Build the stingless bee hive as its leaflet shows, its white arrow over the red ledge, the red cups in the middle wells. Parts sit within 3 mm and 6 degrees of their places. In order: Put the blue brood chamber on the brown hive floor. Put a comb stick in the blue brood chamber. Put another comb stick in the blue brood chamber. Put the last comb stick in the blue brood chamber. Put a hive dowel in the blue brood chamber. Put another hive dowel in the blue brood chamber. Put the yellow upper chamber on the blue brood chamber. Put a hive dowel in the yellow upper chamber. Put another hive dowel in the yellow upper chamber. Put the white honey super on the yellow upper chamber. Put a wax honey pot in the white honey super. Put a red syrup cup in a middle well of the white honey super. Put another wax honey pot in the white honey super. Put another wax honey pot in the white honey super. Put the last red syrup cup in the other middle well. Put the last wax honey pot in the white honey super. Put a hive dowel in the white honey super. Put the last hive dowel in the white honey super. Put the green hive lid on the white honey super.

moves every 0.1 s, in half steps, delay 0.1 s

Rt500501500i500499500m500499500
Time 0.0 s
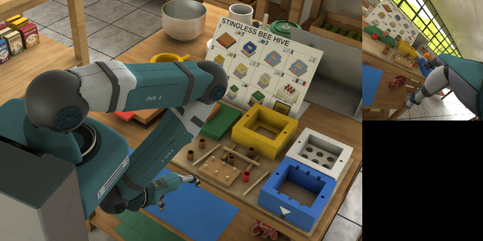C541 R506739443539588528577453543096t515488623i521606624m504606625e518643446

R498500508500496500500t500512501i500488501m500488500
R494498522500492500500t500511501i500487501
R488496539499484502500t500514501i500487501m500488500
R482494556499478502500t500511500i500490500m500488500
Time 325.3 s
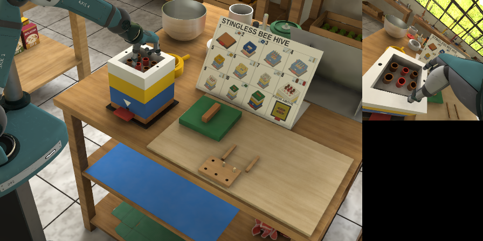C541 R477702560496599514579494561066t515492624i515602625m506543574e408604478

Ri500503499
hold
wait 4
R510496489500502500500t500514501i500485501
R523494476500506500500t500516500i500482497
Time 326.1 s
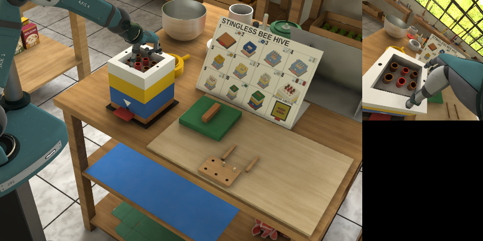C541 R477702560496599514579494561071t515489623i515605624m506543574e408604478

R539494457500510500500t500514498i500484495
R550500442498514499500t500510492i501486483
R562514432496514500500t501512485i501489486
R567528426496516500500t501510485i501490490
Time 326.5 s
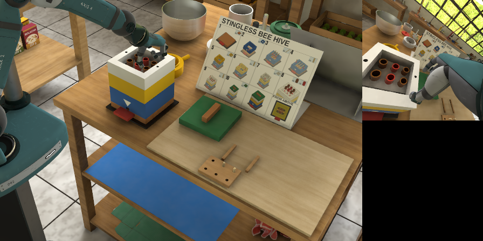C541 R486701551498599514584494554039t515508620i516580614m506543574e410604475

R571542423496516500500t501511489i501491497
R571552423495514497500t501511496i501488500
R568556424495512497500t501511499i501493500
R568558424494512499500t501510500i501495500
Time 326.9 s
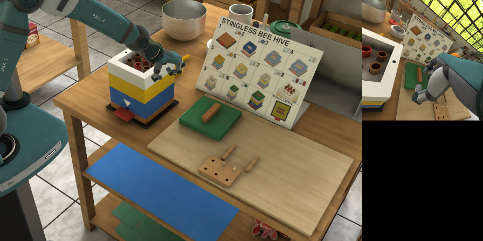C541 R499710536499599511589496545019t517522607i517567608m506543574e419607475

R569558422494512499500i501497500
R571558423494510499500t500502500i500499500
R568558424494510499500t499495499i500496499m500500499
R568558424494510499500t500498500i500499500m500500501
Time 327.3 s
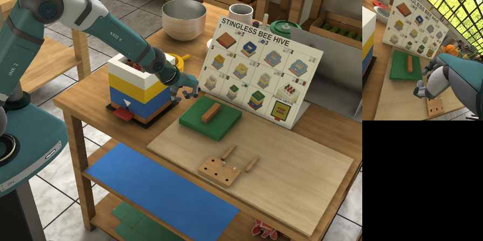C541 R513722521500600506592498538010t517529607i518564608m506543574e430614474

R569556422494510499500t500499499i500499499m500501500
R569556422494510499500t501504499i501498499m500500498
R568558424496512500500t500500499i500499500m500501500
R564556427496512500500t500502500i500498500m500500499
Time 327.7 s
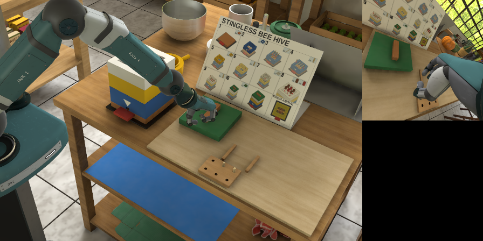C541 R527734506500600502595499531009t517529606i518562607m507543573e442623471

R560552431498510499500t500500501i499501500m500500502
R552544439498510499500t500503500i500499500m500500499
R542540449498508499500t500501500i499502500m500500501
R533534460498506499500i500502501
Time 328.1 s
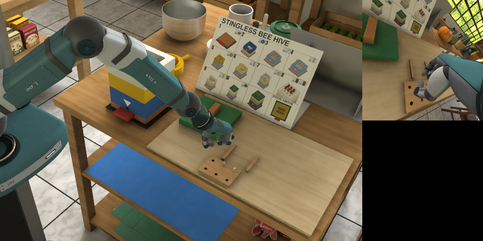C541 R539745494499600500597501524008t517530606i518562607m507544573e450633467

R524528474499504497500
R515520483
R507510490501502498500
hold
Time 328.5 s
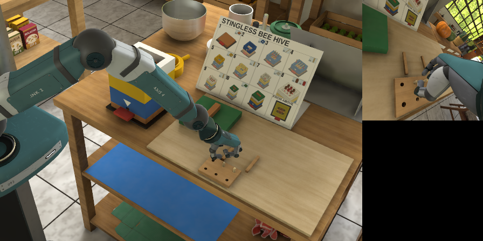C541 R544750489500600500598500521008t517530606i518564608m507544574e454637466

R498500499
hold
R500502500
R500512500
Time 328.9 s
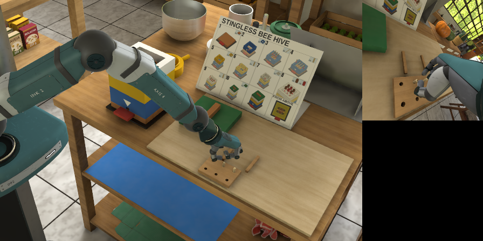C541 R543750488500600500598500521008t517530606i518564608m507544574e454637466

R500522500499500502500
R499528502
R499524502
R498514499
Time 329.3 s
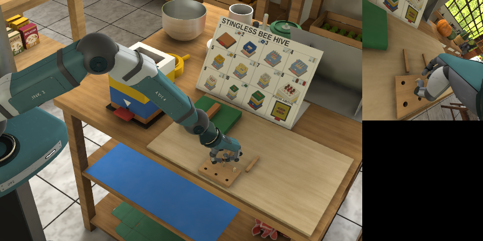C541 R543755489499600500598501521008t517530606i518564608m507544574e455640466

hold
hold
Rt500504501i500495500
hold
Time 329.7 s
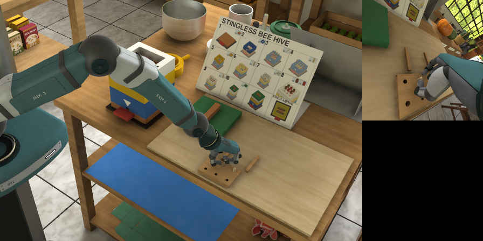C541 R543756489500600500598501521008t517531606i518563608m507544574e455640466

Rt500504500i500495500
R500500500i501495500
Rt500502500i500495500
Rt500502500i501495500
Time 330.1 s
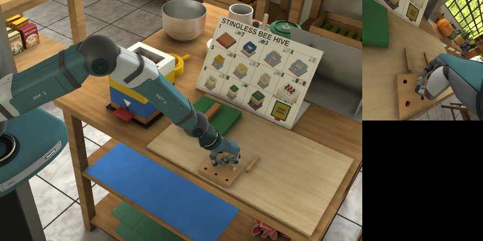C541 R543756489500600500598501521000t517535606i519556608m507544574e456640466

Ri501495499
Rt500499499i500498499
Rt501502498i501497498m500500498
Rm500500497
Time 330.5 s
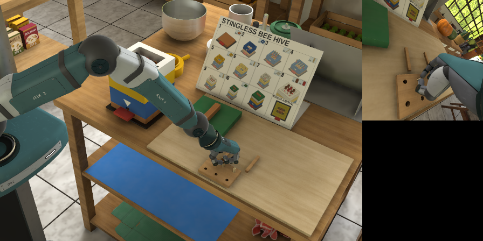C541 R543756489500600500598501521000t517535606i519554608m507544573e455640466

Rt501504498i501497498m500500497
Rm500500497
Rt500503499i500496498m500500497
Rm500500497
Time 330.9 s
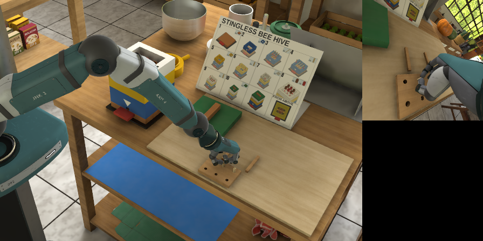C541 R543756489500600500598501521000t518536606i519554608m507544569e455640466

Rm500500497
R500500500
R500496500m500500497
R500490500
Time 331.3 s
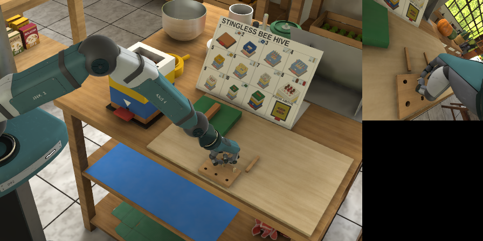C541 R543756489499600500598501521000t517535606i519554608m507544566e455640466

R500482500
R499476502
R495470506500498500500
R488464512
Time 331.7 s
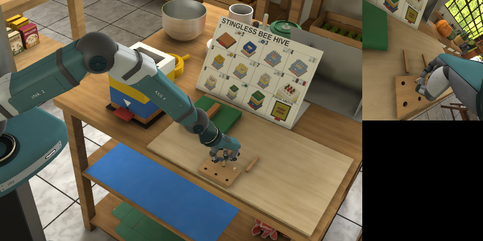C541 R543751489500600500598500521000t517535606i519554608m507544565e454637466

R474456527500494500500
R459450544500490500500
R444448560500488500500
R438446568500486500500
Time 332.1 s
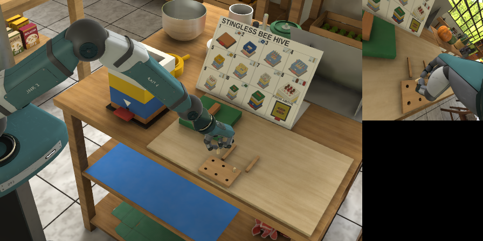C541 R535741497500600500596500527000t517535606i519554608m507544565e447628469

R436444571499484502500
R436444573499484502500
R433444574499484502500
R433444574500484500500
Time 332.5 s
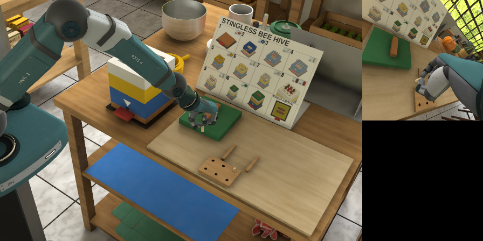C541 R522730511500600499592500538000t517535606i519554608m507544565e436618473

R433444574500482500500
R435444575499482502500
R435444575499482502500
R432446576501482503500
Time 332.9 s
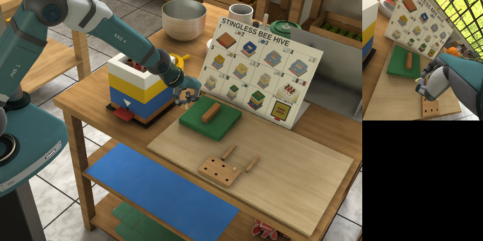C541 R509718526500600499587500550000t517535606i519554608m507544565e425611475

R432446576502482501500
R433444574500482500500
R433444574499480502500
R432446576499480502500
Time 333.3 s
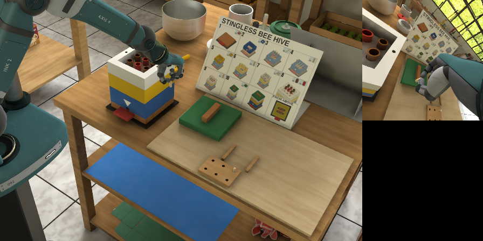C541 R495707540500600499579500561000t517535606i519554608m507544565e415606476

R432456576500480500500
R429470577502480501500
R428484581502480501500
R424494583500480500500
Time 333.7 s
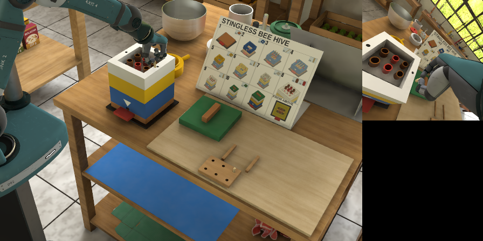C541 R482700556500600499570500572000t517535606i519554608m507544565e409605478

R423500585499478502500
R424500583500480500500
R430500575502482501500
R437502565502484501500
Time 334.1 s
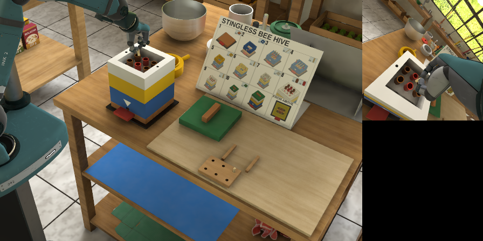C541 R467700572500600499559501581000t517535606i519554608m507544565e407606484

R447506554500486500500
R459512543500490500500
R474516527502494501500
R483518516
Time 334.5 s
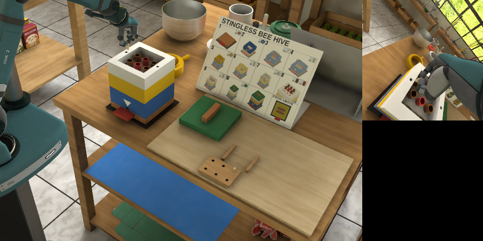C541 R459702581500600499552501585000t517535606i519554608m507544565e406608488

R492512507
hold
hold
hold
R498500499
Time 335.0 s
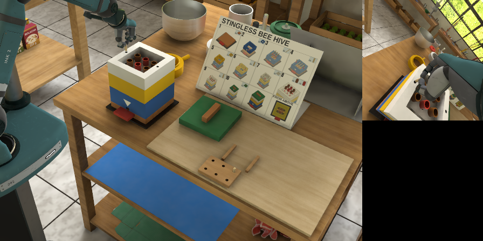C541 R458704582500600500552500585000t517535606i519554608m507544565e406608489

R499502497498500504500
R501504498496502503500
R501508498
R500510500
R500510500
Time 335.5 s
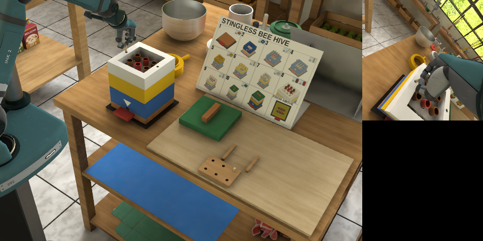C541 R458705581498600498553502585000t517535606i519554608m507544565e406609490

R500510500
R500510500
R500510500
R498510499
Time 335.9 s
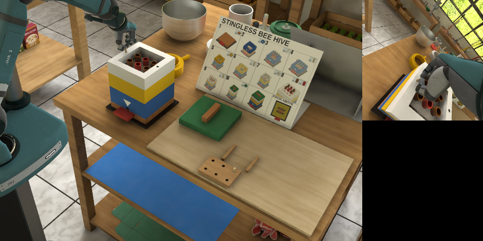C541 R458707581499600498553502585000t517535606i519554608m507544565e407610491

R498508499
hold
hold
hold
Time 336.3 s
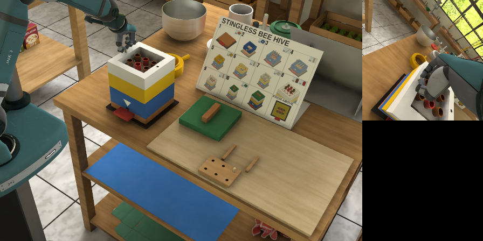C541 R458709581499600498553502585000t517535606i519554608m507544565e407610491

Rt500502499i500498499
Rt500500499i500499500
Rt500498500i500502500
Rt500495501i499505500
Rt500494501i499510500m500500502
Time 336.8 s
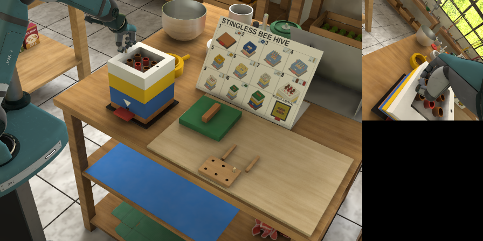C541 R458709581499600498553502585000t517534606i519554608m507544565e407610491

Rt500498500i499507500m500500506
hold
Rm500500506
R500496500m499500504
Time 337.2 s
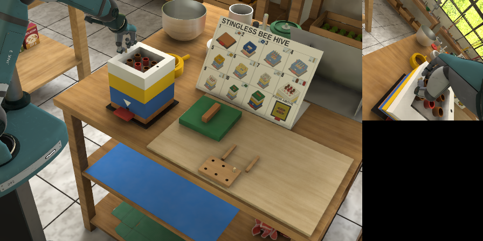C541 R458709581499600498553502585007t517531606i518562608m507544570e407610491

R500490500
R500482500m500500502
R501476498
R506472492500502500500t500499500i500501499
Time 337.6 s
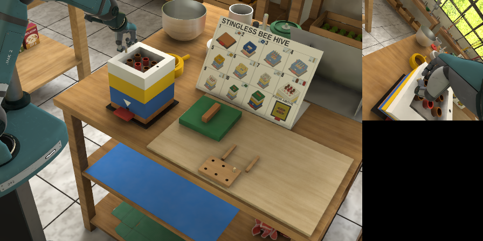C541 R458706581499600498553502585007t517532606i518563608m506543574e406609490

R519474480500504500500
R534484463500510500500i500501500
R550496447500514500500
R561502434500518500500
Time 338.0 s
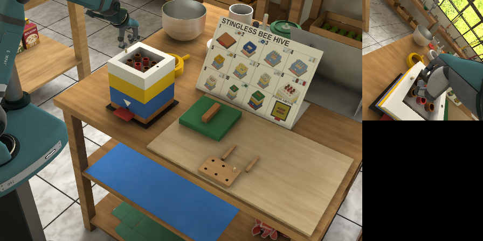C541 R463702576498600498557502582008t517531606i518564608m507543574e407607486

R572506424500520500500
R578508418500520500500
R579510414501522498500
R579514414500522500500
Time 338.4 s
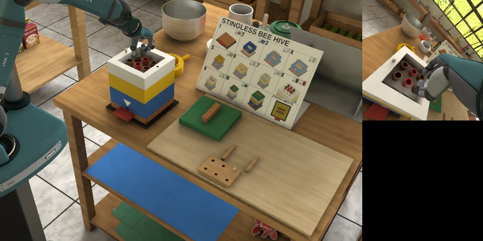C541 R477703561498600499568502573008t517531606i518564608m507543574e410606481

R579522416500522500500
R578532418498520499500
R575542419499520497500
R574546420501520498500
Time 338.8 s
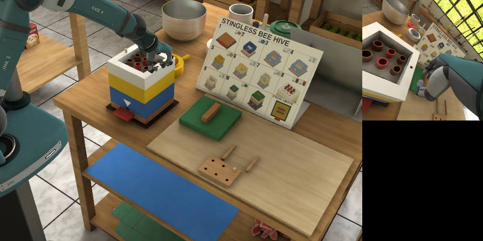C541 R493709545498600499578502562008t517531606i518564608m507543574e417608478

R572548419501520498500
R574546420499520497500
R574546420499518497500
R572546419498518499500
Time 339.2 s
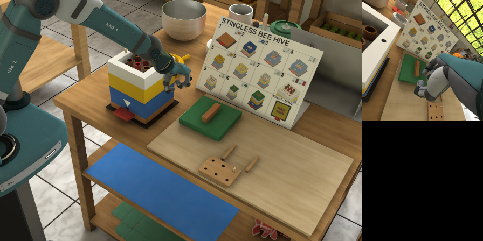C541 R507718529499600500586501550008t517531606i518564608m507543574e426612476

R572546419500518500500
R571546421501518498500
R571548421501518498500
R572548419501518498500
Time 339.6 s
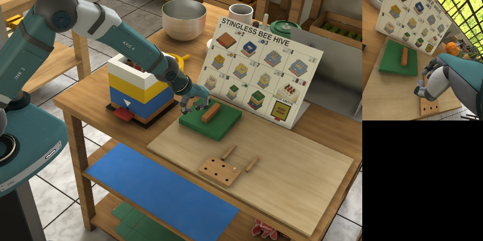C541 R522728514499600500592501539008t517531606i518564608m507543574e437619473

R572546419501518498500
R570546420499516497500
R569546422499514497500
R566542428499514497500
